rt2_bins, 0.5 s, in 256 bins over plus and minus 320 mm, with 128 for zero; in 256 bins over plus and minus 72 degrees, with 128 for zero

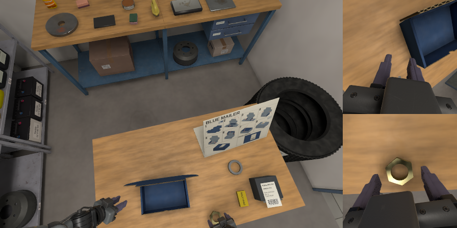R 33 -254 41, 16 7 -99, 44 -90 0, 82. L 75 232 140, 26 -37 -89, -32 -91 28, 34. Base. Camera 216 6 997, 36 4 -93, 11 -99 0

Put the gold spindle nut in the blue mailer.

0 128 128 126 128 128 128 31 128 128 128 128 128 128 163 128 128 128
